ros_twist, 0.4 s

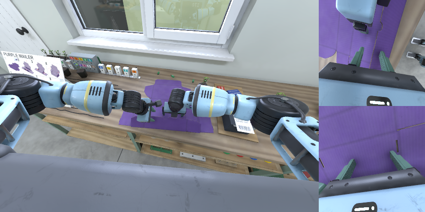R 533 -46 17, 26 0 -96, -2 -100 0, 100. L 484 71 61, 31 -31 -90, -94 1 -33, 46. Base. Head 5 52. Camera 159 6 562, 62 5 -78, 9 -100 0

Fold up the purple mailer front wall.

right_twist: {linear: {x: 0.000, y: 0.000, z: 0.000}, angular: {x: 0.00, y: 0.00, z: 0.00}}
right_gripper: {position: 0.100}
left_twist: {linear: {x: -0.120, y: 0.008, z: 0.056}, angular: {x: 0.24, y: 0.05, z: 0.25}}
left_gripper: {position: 0.045}
cmd_vel: {linear: {x: 0.001, y: 0.000}, angular: {z: 0.000}}
head: {pan: 0.00, tilt: 0.00}
